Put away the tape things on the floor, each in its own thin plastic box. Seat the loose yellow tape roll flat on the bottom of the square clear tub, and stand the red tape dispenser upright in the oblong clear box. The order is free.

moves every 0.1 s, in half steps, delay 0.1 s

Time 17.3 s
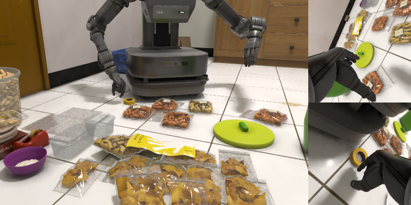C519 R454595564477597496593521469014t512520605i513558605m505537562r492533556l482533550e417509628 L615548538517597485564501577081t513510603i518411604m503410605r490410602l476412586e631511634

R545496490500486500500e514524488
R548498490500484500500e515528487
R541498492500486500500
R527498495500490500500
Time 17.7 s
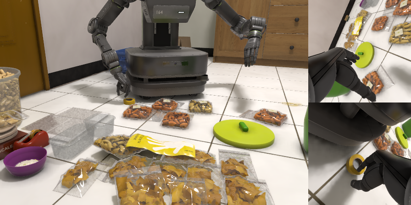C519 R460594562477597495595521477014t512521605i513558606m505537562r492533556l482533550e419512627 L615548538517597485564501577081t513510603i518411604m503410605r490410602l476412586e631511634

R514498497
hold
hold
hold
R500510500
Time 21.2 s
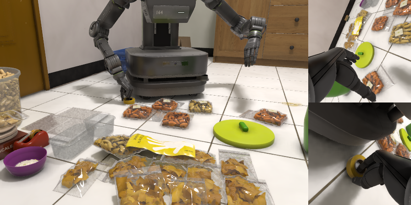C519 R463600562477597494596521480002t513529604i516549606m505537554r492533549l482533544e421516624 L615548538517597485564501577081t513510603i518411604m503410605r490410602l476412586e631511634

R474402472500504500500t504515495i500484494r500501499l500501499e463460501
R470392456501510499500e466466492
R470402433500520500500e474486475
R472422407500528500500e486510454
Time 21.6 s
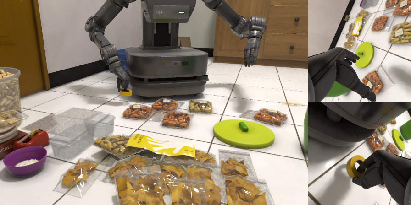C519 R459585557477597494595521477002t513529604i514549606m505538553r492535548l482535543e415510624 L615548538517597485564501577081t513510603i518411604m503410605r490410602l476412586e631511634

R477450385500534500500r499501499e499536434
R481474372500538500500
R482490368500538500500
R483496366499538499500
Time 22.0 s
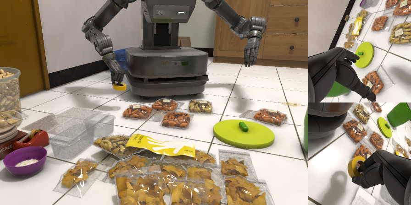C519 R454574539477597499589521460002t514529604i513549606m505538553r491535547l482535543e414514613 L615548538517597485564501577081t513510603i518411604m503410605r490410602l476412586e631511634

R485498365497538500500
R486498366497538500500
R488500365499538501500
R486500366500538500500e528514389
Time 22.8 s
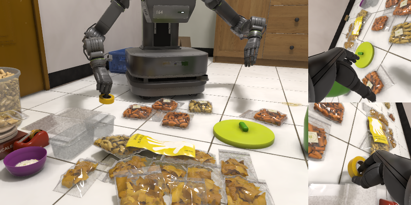C519 R448574492479597510562521424002t514529604i513549606m505538553r491536547l482535543e425525576 L615548538517597485564501577081t513510603i518411604m503410605r490410602l476412586e631511634

R492526404499530501500
R495534438499522501500
R498530470497514503500
Rt501514495i503483493r500501500
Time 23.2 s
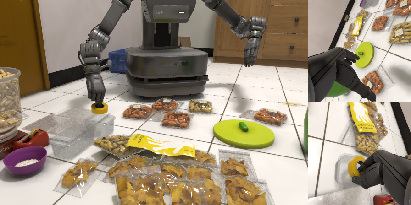C519 R447578475482597515546522414002t514529604i513549606m505538553r491536547l482535543e434524560 L615548538517597485564501577081t513510603i518411604m503410605r490410602l476412586e631511634

R500508497
hold
hold
hold
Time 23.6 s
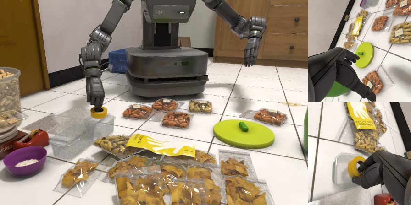C519 R446580473481597514543521412002t514529604i514549606m505538553r491536547l482535543e435525559 L615548538517597485564501577081t513510603i518411604m503410605r490410602l476412586e631511634

R500516503499500499500
R502534504
R503560503
R501576501500502500500
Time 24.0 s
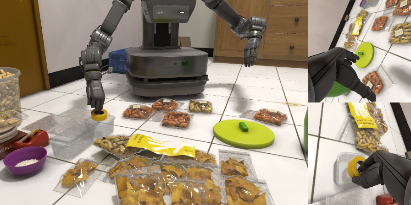C519 R447584473482597514543521412002t514529604i514549606m505538553r491536547l482535543e436525560 L615548538517597485564501577081t513510603i518411604m503410605r490410602l476412586e631511634

R500578500
R500566500
R500548500
R501534501
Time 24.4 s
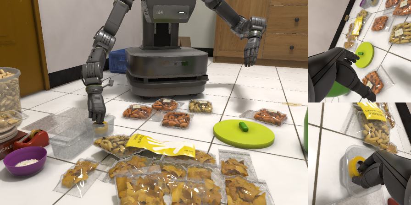C519 R447597474482597514543521412002t514529604i514549606m505538553r491536547l482535543e441526557 L615548538517597485564501577081t513510603i518411604m503410605r490410602l476412586e631511634

R500520500t500514495i503483493
hold
hold
hold
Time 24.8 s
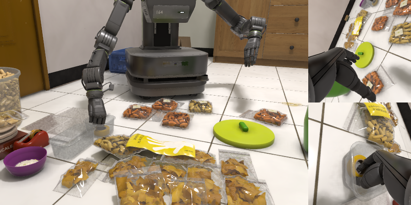C519 R447601473482597514543521412002t514528605i516548606m505538553r491536547l482535543e443526556 L615548538517597485564501577081t513510603i518411604m503410605r490410602l476412586e631511634

Rt500512496i499487495
Rt500504499i499496499
Rt501500500i501501500
Rt501499500
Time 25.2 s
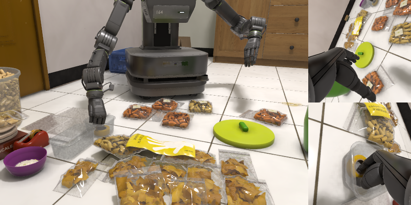C519 R447601473482597514543520412004t512527605i515549606m505538553r491536547l482535543e443526556 L615548538517597485564501577081t513510603i518411604m503410605r490410602l476412586e631511634

Rt501499500i501502500
Rt500498500i500502500
Rt501497500i500504500
hold
Rt500499500
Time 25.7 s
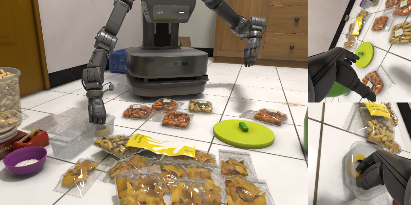C519 R447601473482597514543521412008t513524605i517551606m505538553r491536547l482535543e443526556 L615548538517597485564501577081t513510603i518411604m503410605r490410602l476412586e631511634

Ri500502500
R500496500
R500486500
R500470500i499501500m500500501r500499501l500500501
R500446500t500501500i498500500m500499505r500500503l500499503
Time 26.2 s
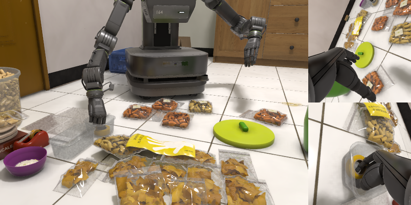C519 R447600473482597514543521412010t513523605i517554606m505538553r491536547l482535543e443526556 L615548538517597485564501577081t513510603i518411604m503410605r490410602l476412586e631511634

R500424500t499501500i497500500m500500505r500498505
R499410501m500500505r500499503l501499504
R499412501i498500500m500500505r500498503l501499503
R499428501m500500502r500499503l501499503
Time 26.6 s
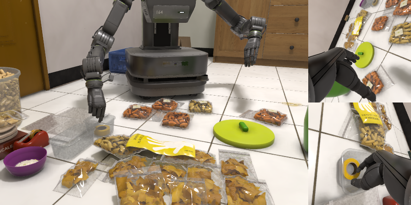C519 R447589473481597514543520412010t513524605i514555606m505537558r491535551l482534546e438526559 L615548538517597485564501577081t513510603i518411604m503410605r490410602l476412586e631511634

R500450500m500500502
R500472500r500500502
Rl500500501
Rm500500501r500500501
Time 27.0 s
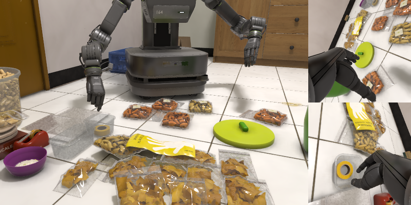C519 R447578474481597514543521412009t513524605i513555606m506537561r492534554l482533549e435525560 L615548538517597485564501577081t513510603i518411604m503410605r490410602l476412586e631511634

hold
hold
R489492495494496503500t500496500i500504500
R477486489489492509500t500490500i500510500
R460478481482486513500t500486500i500514500
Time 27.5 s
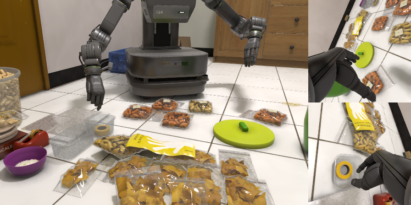C519 R446578473481597513543520412010t513523605i513555606m506537562r492534555l482533550e434525560 L615548538517597485564501577081t513510603i518411604m503410605r490410602l476412586e631511634

R448472476476482519500t500483499i500517499
R440468471472478521500t500486499i500513499
R437466471471478522500
R436468472471478522500t500496500i500503500
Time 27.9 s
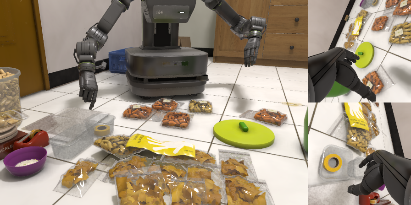C519 R438574469471596498550514415037t512506605i513574605m506537562r492534555l482533550e430522562 L615548538517597485564501577081t513510603i518411604m503410605r490410602l476412586e631511634

R436468472471478522500
R434468471471478522500
R434468471471478522500
R437468471469478521500
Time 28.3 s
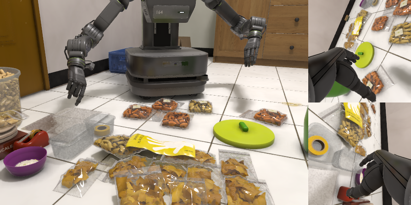C519 R426568463460589478560507420043t512502604i513577605m506537562r492534555l482533550e424519563 L615548538517597485564501577081t513510603i518411604m503410605r490410602l476412586e631511634

R437468471469478521500
R436468472471478522500e477480501
R436470472472480521500e479478496
R447474477476484516500
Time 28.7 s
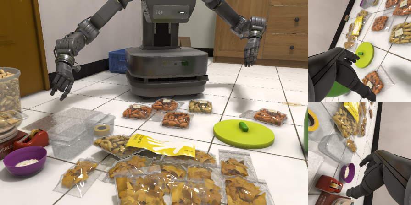C519 R414562457454577457570502429043t512502604i513577605m506537562r492534555l482533550e419515564 L615548538517597485564501577081t513510603i518411604m503410605r490410602l476412586e631511634

R458480483482488513500
R477488489
hold
hold
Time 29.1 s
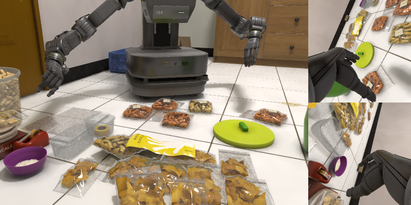C519 R406558453452568444576500434043t512502605i513577605m506537562r492534555l482533550e416512563 L615548538517597485564501577081t513510603i518411604m503410605r490410602l476412586e631511634

R500498500499500501500
hold
hold
L500500500
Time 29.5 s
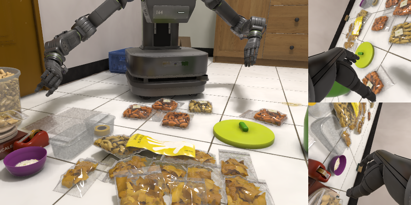C519 R406558453451567444576500435043t512502605i513577605m506537562r492534555l482533550e416512563 L615548538517597485564501577081t513510603i518411604m503410605r490410602l476412586e631511634

R501506501e500508500 L500508500e499510499
R501522501e500522500 L500522500e499524499
R500540500e500538500 L500540500e500540500
R499556501e503550497 L500556500e500550500
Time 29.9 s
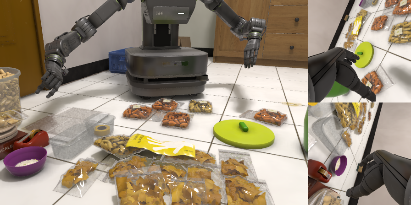C519 R406561453451567444576500435043t512502605i513577605m506537562r492534555l482533550e416513563 L615551538517597485564501577081t513510603i518411604m503410605r490410602l476412586e631512634

R499560501e504554498 L500560500e497554500
R501556501e504552498 L500556500e497552500
R500548500e501550499 L499550501e500550500
R500546500e500550500 L499548501e500550500
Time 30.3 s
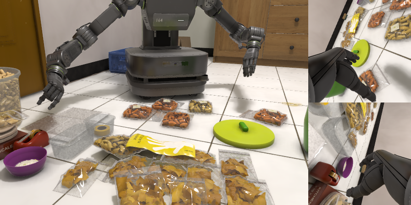C519 R406571453451567444576500435043t512502604i513577605m506537562r492534555l482533550e417522563 L615561538517597485564501577081t513510603i518411604m503410605r490410602l476412586e630521634

R500546500e499550499 L499548501e500550500
R500548500e500550500 L500548500e500550500
R500544500e499548499 L500544500e501548499
R500534500e496546502 L500534500e504546498
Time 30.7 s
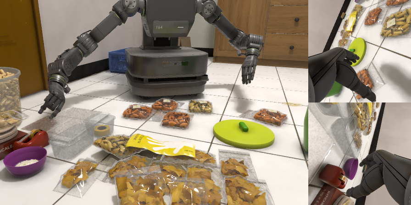C519 R406580453451567444576500435043t512502605i513577605m506537562r492534555l482533550e417531563 L614570538517597485564501577081t513510603i518411604m503410605r490410602l476412586e630530634

R500518500e494530503 L500520500
Re496514502
hold
hold
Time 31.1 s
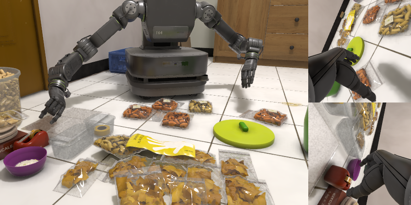C519 R406583453451567444576500435043t512502604i513577605m506537562r492534555l482533550e416536563 L614573538517597485564501577081t513510603i518411604m503410605r490410602l476412586e631536634

R493510490
R485522481
R472538468
R465546461
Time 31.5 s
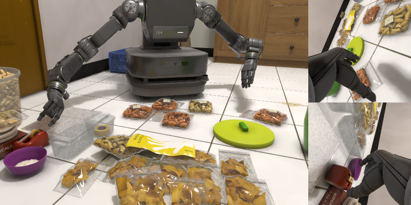C519 R405586451451567444576500435043t512502604i513577605m506537562r492534555l482533550e417536561 L614573538517597485564501577081t513510603i518411604m503410605r490410602l476412586e631536634

R468542464
R479532472
R491518483500500500500
hold
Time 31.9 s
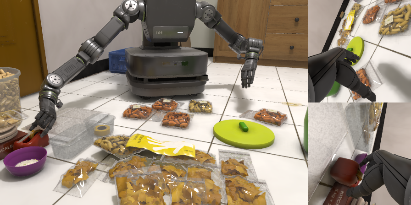C519 R399592445452567444576500435043t512502604i513577605m506537562r492534555l482533550e426536549 L614573538517597485564501577081t513510603i518411604m503410605r490410602l476412586e631536634

hold
R500498500
hold
hold
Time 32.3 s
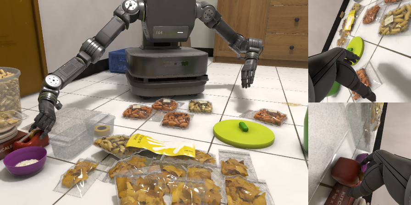C519 R399593445452567444576500435043t512502605i513577605m506537562r492534555l482533550e428535546 L614573538517597485564501577081t513510603i518411604m503410605r490410602l476412586e631536634

Rt500503500i500496500
Rt500505500i500494500
Ri500494500
Rt500504500i500494500
Rt500503500i500499500
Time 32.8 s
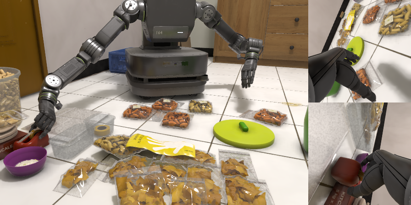C519 R399593445452567444576500435037t512505604i513572605m506537562r492534555l482533550e428535546 L614573538517597485564501577081t513510603i518411604m503410605r490410602l476412586e631536634

Rt500503500
Rt500503500
Rt500504500
Rt500504500
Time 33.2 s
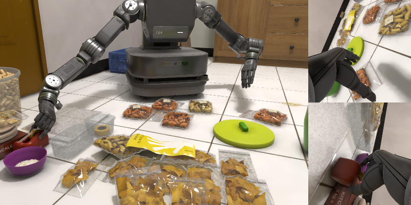C519 R399593445452567444576500435032t512509604i513572605m506537562r492534555l482533550e428535546 L614573538517597485564501577081t513510603i518411604m503410605r490410602l476412586e631536634

Rt501500500i500499500
Rt501508499i501489499m500500499l500500499
Rt501518497i501479498m500500497r500500498l501500498
Rt501525494i502473495
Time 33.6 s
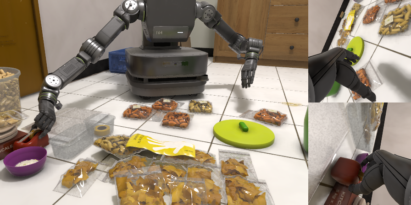C519 R399593445452567444576500435030t513511604i513570605m506537561r492534555l482533550e428535546 L614573538517597485564501577081t513510603i518411604m503410605r490410602l476412586e631536634

Rm500500497r500500497l501500498
Rt502526494i503473494m500500497l501500498
Rr500500498
Rm500500497r500500498l500500498
hold
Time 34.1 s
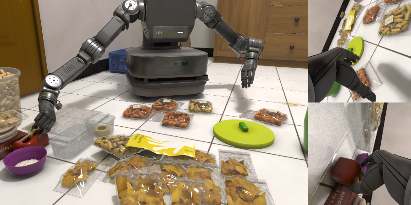C519 R399593445452567444576500435028t513512604i513569605m506537557r492533552l483533547e428535546 L614573538517597485564501577081t513510603i518411604m503410605r490410602l476412586e631536634

Rm500500498r500500498l500500498
Rm500500498r500500498
hold
R501496501
hold
Rm500501499r500501499l500501499
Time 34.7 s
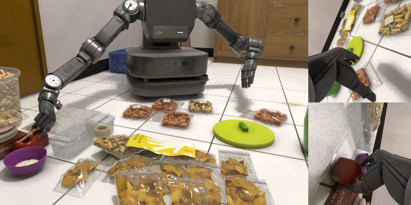C519 R399593445452567444576500435028t513512604i513569605m506537554r492533549l482533544e428535546 L614573538517597485564501577081t513510603i518411604m503410605r490410602l476412586e631536634

hold
hold
hold
R503486503
R506472505t501526494r500501499l500501499
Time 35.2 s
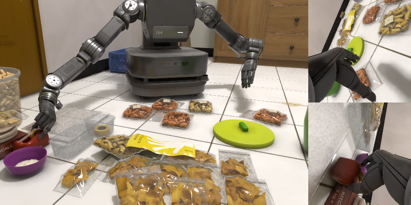C519 R399593445452567444576500435029t513512604i513569605m506538553r492534548l482534543e428535547 L614573538517597485564501577081t513510603i518411604m503410605r490410602l476412586e631536634

R513450510
R522430515
R532408522501496499500
R543394524504494496500r499501500l500501500
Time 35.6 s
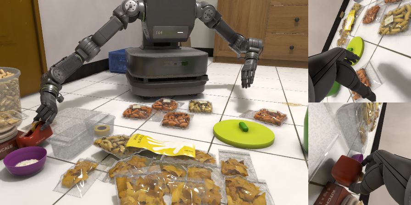C519 R402584447451567444576500435029t513512604i513569605m506538553r492535547l482535543e421535553 L614573538517597485564501577081t513510603i518411604m503410605r490410602l476412586e631536634

R561392517507492493500
R578404505508490491500
R597432487511490491500
R610458474511490491500
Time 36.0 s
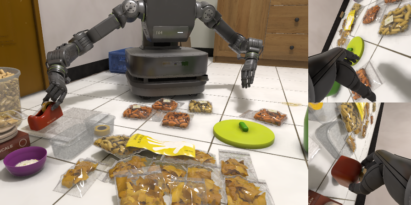C519 R413568449457571445579500438029t513512604i513569605m506538553r491536547l481535543e412529560 L614573538517597485564501577081t513510603i518411604m503410605r490410602l476412586e631536634

R609484469510490493500
R598498472507490493500
R567512481505492494500 L501498501
R538518489504494496500
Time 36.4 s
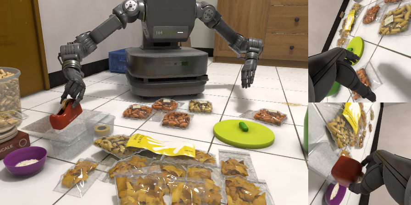C519 R431566444463576447582500443029t513512604i513569605m506538553r491536547l481535543e418530553 L614573538517597485564501577081t513510603i518411604m503410605r490410602l476412586e631536634

R515514495
hold
hold
hold
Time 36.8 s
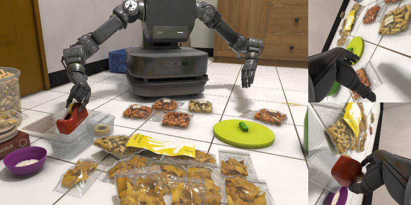C519 R435568443465578448583500444029t513512604i513569605m506538553r491536547l481535543e421531550 L615573538517597485564501577081t513510603i518411604m503410605r490410602l476412586e631536634

hold
R498510493
R494526486501500501500
R495550485502498504500
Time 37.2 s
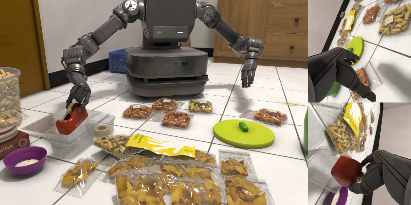C519 R434569442465578448583500445029t513512604i513569605m506538553r491536547l481535543e421532550 L615573538517597485564501577081t513510603i518411604m503410605r490410602l476412586e631536634

R497568489
R500582497500498506500
R500582503500498503500
R505566510
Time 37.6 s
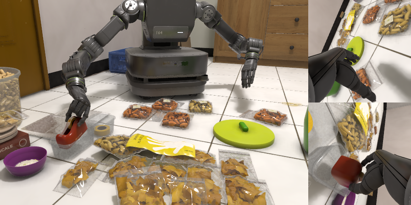C519 R434582440464577448584503446029t513512604i513569605m506538553r491536547l481535543e426534547 L615573538517597485564501577081t513510603i518411604m503410605r490410602l476412586e631536634

R508548518
R508530521
R508522521
hold
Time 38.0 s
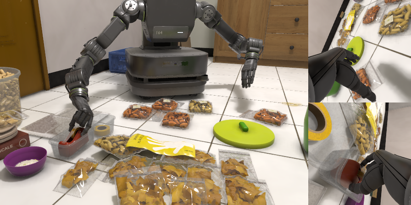C519 R435591443464577448584503446029t513512604i513569605m506538553r491536547l481535543e429537548 L615573538517597485564501577081t513510603i518411604m503410605r490410602l476412586e631536634

hold
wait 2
R501504501t501513498i502486498
Rt501500500i501500500
Rt500499500i500501500
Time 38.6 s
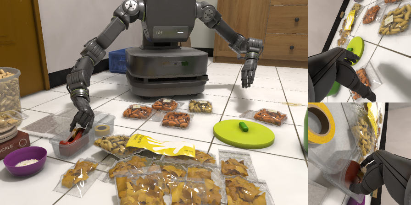C519 R435591444464577447584503446029t511512604i512569605m506538553r491536547l481535543e428538550 L615573538517597485564501577081t513510603i518411604m503410605r490410602l476412586e631536634

Rt500498500i500502500
Rt500497500i500502500
Ri501503500
R499496501t501496500
R499484501t501495500
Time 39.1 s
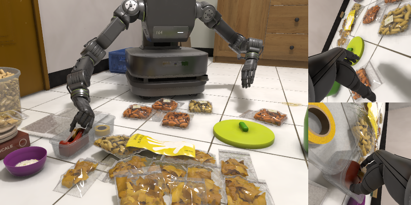C519 R435591444464577448584503446029t511512604i511570606m506538553r491536547l481535543e428538550 L615573538517597485564501577081t513510603i518411604m503410605r490410602l476412586e631536634

R499462501t501494500i501503499
R500434500i501503499
R504412507
R512396517t501500500i500498500m500499504r500498502l500499501
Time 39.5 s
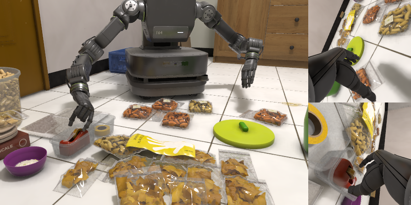C519 R435582445464577448584503446036t512507604i513573605m506538553r491536547l481535543e424536551 L615573538517597485564501577081t513510603i518411604m503410605r490410602l476412586e631536634

R521394531i500497500m500500505r500499505l500499503
R528402540t501502500m500500505r500499504l500499504e461480529
R529422542i500498500m500500505
R525444535t500501500r500500502l501498503
